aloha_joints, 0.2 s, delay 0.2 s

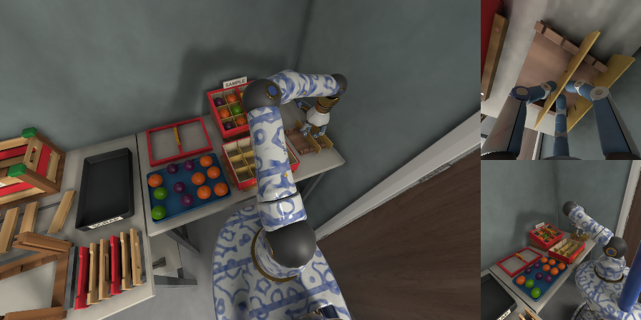R joints -2 61 -70 91 64 72 5, 472 -322 44, 7 1 -100, 10 -100 0, 17, tips 0 -16 147, 14 9 146, -14 9 146. Torso joints 479. Base. Head -16 56. Camera 9 131 672, 54 -15 -83, -27 -96 0
[-0.038, 1.060, -1.227, 1.580, 1.110, 1.263, 0.083, 0.12, 0.000, -0.016, 0.147, 0.014, 0.009, 0.146, -0.014, 0.009, 0.146, 0.479, 0.000, 0.000, 0.000, -0.278, 0.978]

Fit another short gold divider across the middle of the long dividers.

[-0.038, 1.061, -1.226, 1.581, 1.111, 1.261, 0.084, 0.06, 0.000, -0.010, 0.147, 0.010, 0.006, 0.146, -0.011, 0.007, 0.146, 0.479, 0.000, 0.000, -0.001, -0.278, 0.978]
